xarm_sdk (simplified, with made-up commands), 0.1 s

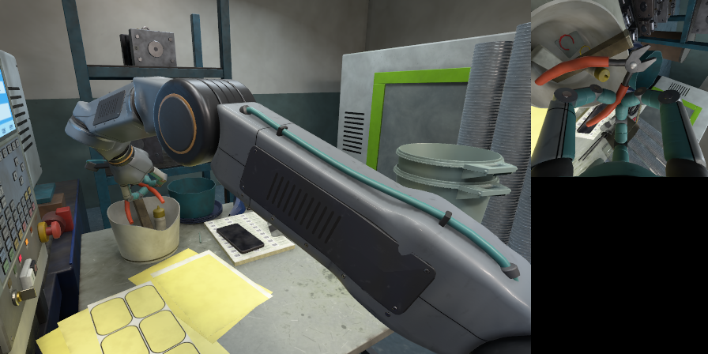R 820 161 182, 56 -40 -72, 29 -72 63, 6, tips 0 -14 131, 7 7 130, -6 7 131. Camera 29 264 431, 83 -48 -29, -50 -87 -1
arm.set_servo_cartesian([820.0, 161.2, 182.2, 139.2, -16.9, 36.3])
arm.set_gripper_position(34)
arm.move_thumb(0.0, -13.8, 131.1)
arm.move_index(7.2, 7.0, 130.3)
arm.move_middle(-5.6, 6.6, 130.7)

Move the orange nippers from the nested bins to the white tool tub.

arm.set_servo_cartesian([820.6, 162.0, 137.7, 139.1, -17.0, 36.5])
arm.set_gripper_position(0)
arm.move_thumb(0.0, 3.4, 119.8)
arm.move_index(3.8, -9.4, 121.2)
arm.move_middle(2.8, -11.7, 115.7)
